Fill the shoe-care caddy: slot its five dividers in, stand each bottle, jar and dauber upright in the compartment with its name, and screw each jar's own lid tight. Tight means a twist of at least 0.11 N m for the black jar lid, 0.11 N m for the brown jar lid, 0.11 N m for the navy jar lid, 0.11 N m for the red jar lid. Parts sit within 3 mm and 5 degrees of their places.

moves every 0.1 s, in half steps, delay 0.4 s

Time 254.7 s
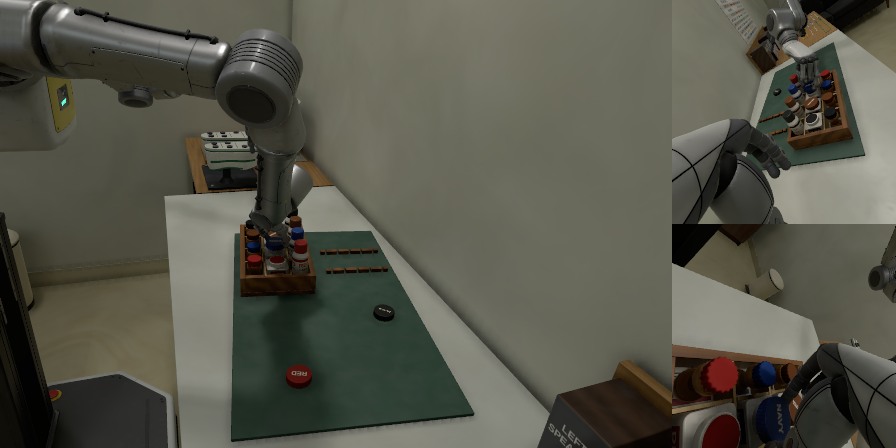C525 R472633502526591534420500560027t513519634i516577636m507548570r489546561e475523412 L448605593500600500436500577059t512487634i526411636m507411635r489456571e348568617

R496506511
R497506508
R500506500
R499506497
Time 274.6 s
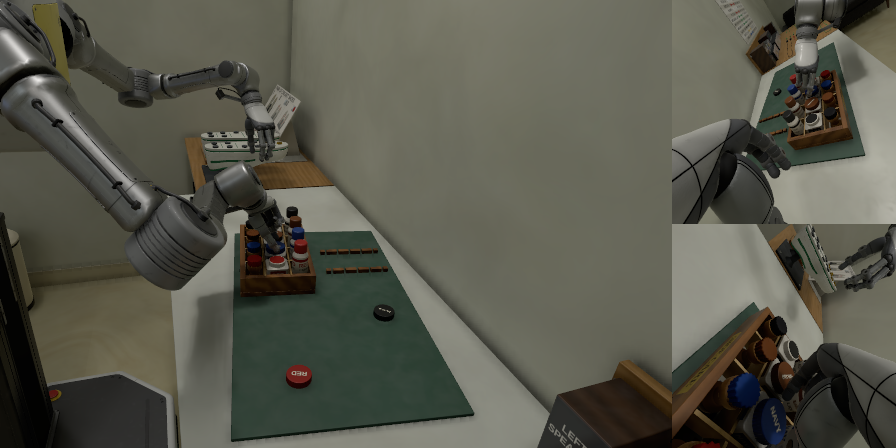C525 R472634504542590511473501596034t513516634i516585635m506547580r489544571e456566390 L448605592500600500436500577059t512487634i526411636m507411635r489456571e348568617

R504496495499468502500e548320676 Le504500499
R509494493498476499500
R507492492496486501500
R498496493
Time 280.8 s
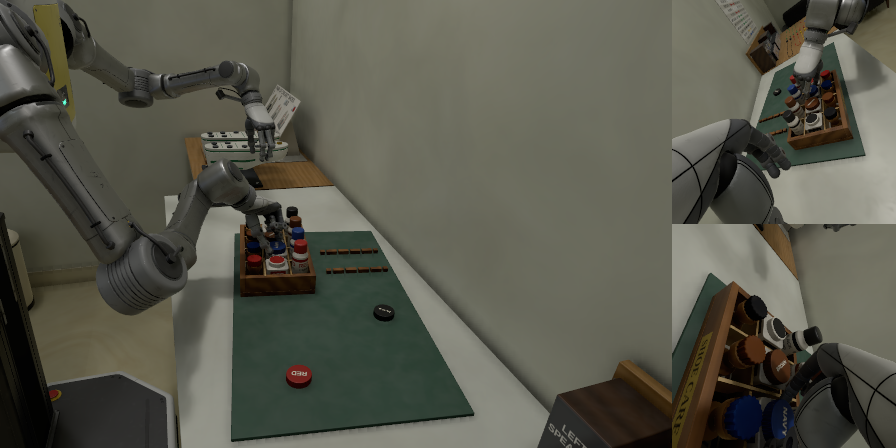C525 R471637504540590485535500594025t514521634i516578635m507548568r489547560e432598402 L448605593500600500436500577059t512487634i526411636m507411635r489456571e348568618

hold
hold
hold
hold
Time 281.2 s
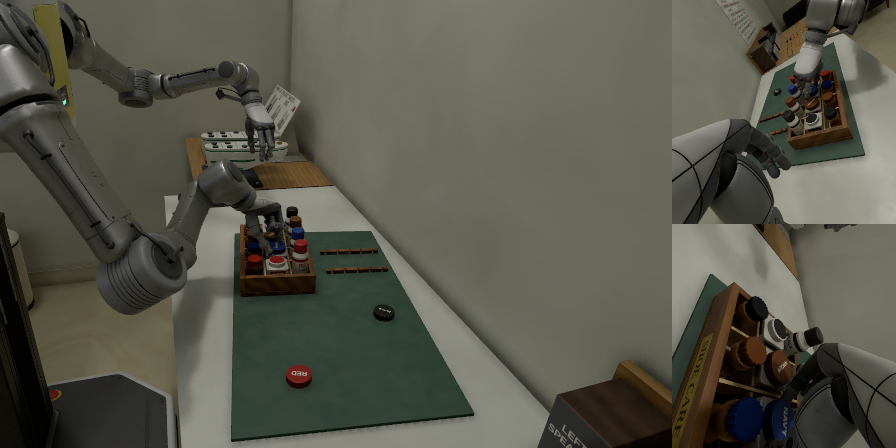C525 R471637505540591485535500594026t514521634i516578636m507549567r489547560e432598402 L448606593500600500436500577059t512487634i526411636m507411635r489456571e348568618

R501496498
Rt501510498
hold
hold
Rt501513498i502487498m500500501
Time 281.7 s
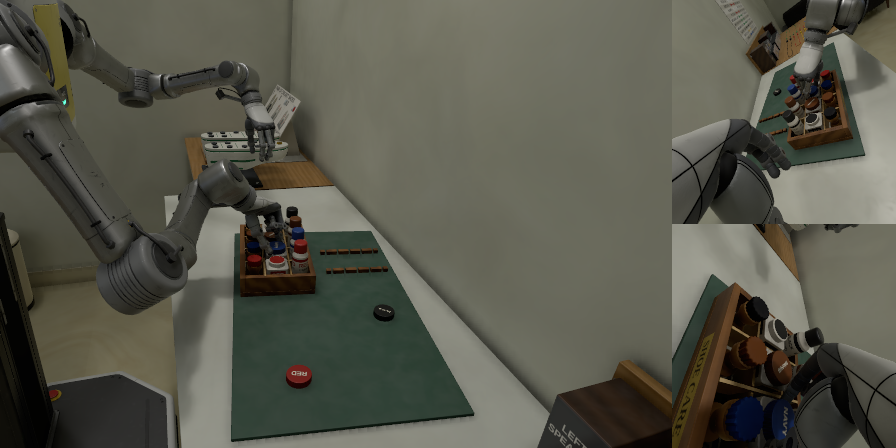C525 R471637505540591485535500594026t514521634i516579636m507549567r489547560e432598402 L448606593500600500436500577059t512487634i526411636m507411635r489456571e348568618

Rt501517497i502484496
R499496497t502519496i503481495
R497494497t502522496i503479495
R495494496500498500500t502524494i503478494
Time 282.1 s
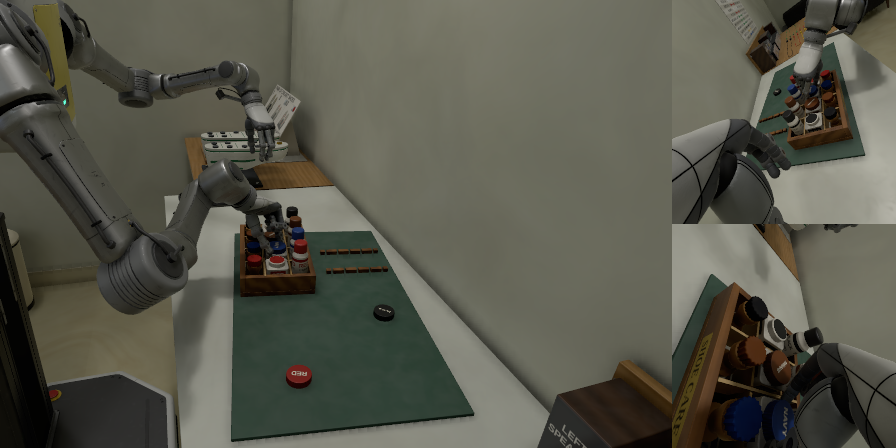C525 R472637505540591485535500594027t514521634i516578635m507549567r489547560e432598402 L448606593500600500436500577059t512487634i526411636m507411635r489456571e348568618

R493496495t502524494
R495500496t502521495i502480495
R497502497t502522495i502479494
Rt501516497i501485497m500500499
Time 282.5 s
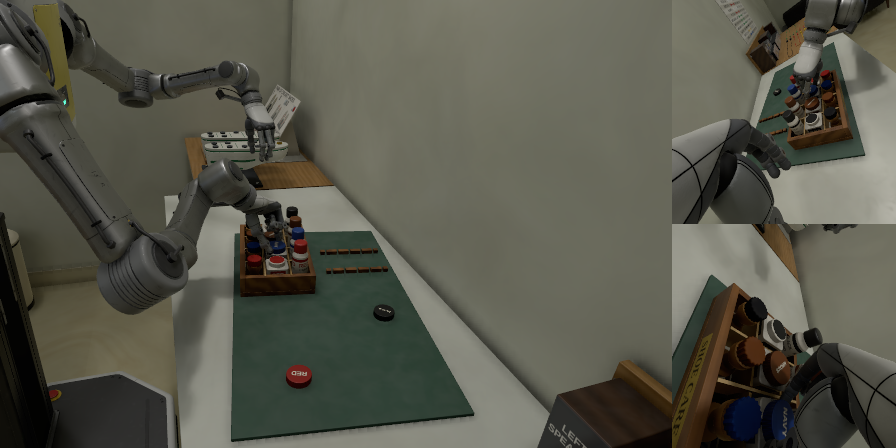C525 R471636504540591485534500594026t514521634i517577635m507549568r489547560e432598402 L448606593500600500436500577059t512487634i526411636m507411635r489456571e348568618

Rt501510498i501490498
Rt501510498
Rt500510498
Rt501513498i501487498
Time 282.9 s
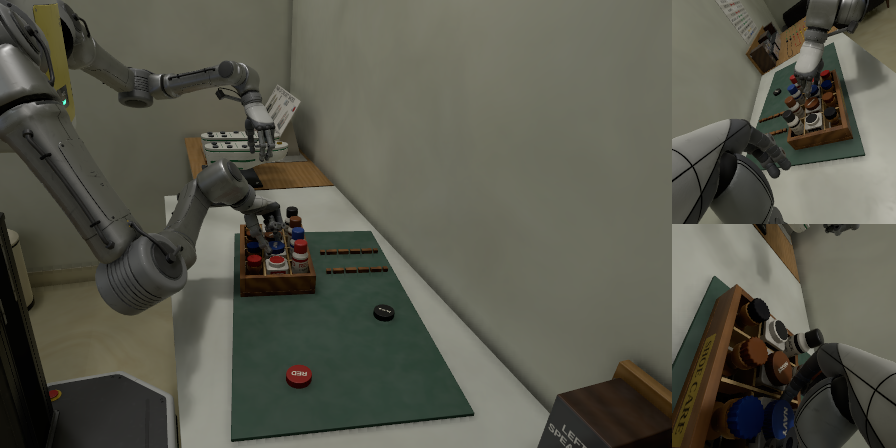C525 R471637504540591486534500594026t514522634i516578635m507549568r489547560e432598401 L448606593500600500436500577059t512487634i526411636m507411635r489456571e348568618

Rt501512498i501489498
R499500497t500504499i500496499
Rt500499500i501500500
Ri500501500
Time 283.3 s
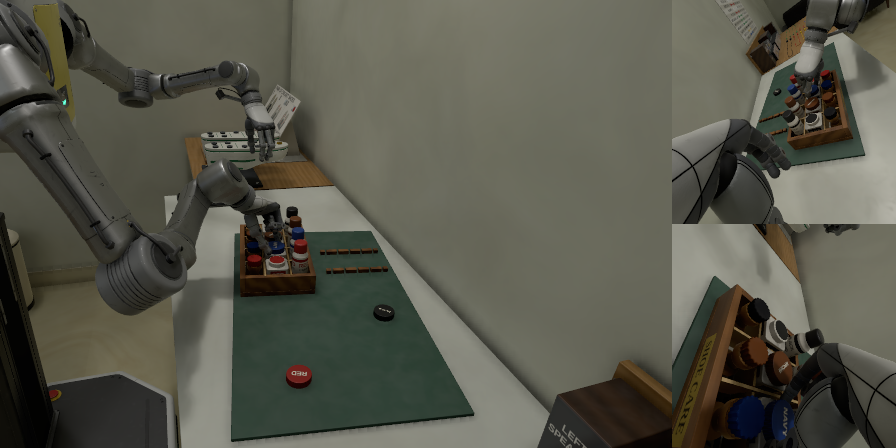C525 R471637504540591486534500594026t514521634i516578635m507549567r489547560e432598401 L448606593500600500436500577059t512487634i526411636m507411635r489456571e348568618

Rt500499500
Ri500501500
Rt500498500i500503500
Rt499497500i500503500
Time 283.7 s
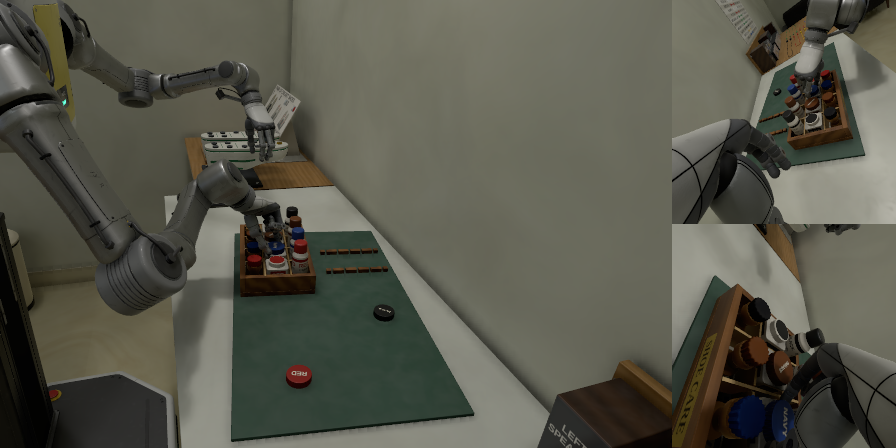C525 R471637504540591486534500594029t513519634i517579636m507549567r489547560e432598401 L448606593500600500436500577059t512487634i526411636m507411635r489456571e348568618

R499494497t500498500
R499476497t500500501i500502500m500499505r500498505
R501456498t500501500m500499506r500497507
R504432495m500498509r500497507
R512414491m500499508r500499505
R537422475500502500500r500499504e543458486
